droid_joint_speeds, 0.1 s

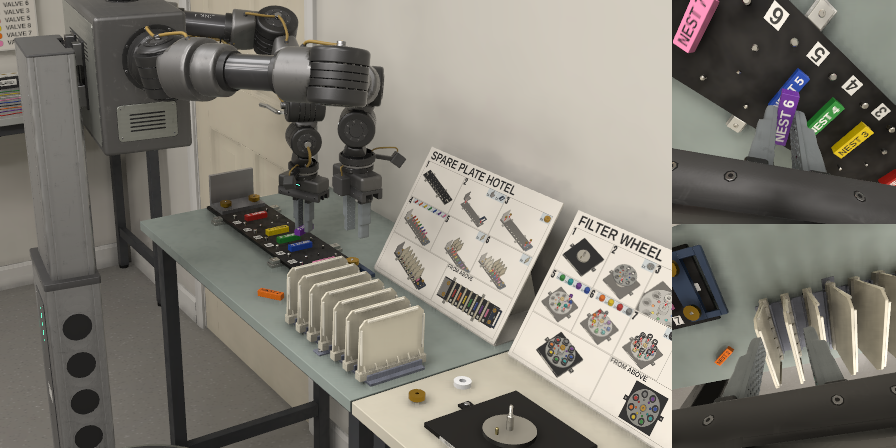R joints 104 61 -118 126 -73 -4 -35, 396 -391 197, 0 0 -100, 13 -99 0, 40. L joints 86 -12 -122 87 -59 -2 -137, 421 -43 70, -1 1 -100, -55 84 1, 15. Torso joints 881. Base. Camera -383 -2093 947, 37 85 -37, 92 -40 0

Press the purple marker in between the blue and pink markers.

[0.03, 0.00, 0.01, 0.01, -0.03, 0.03, 0.01, 0.64, -0.09, -0.43, -0.14, -0.51, 0.08, 0.17, -1.05, 1.00, -0.014, 0.000, 0.000, 0.00]
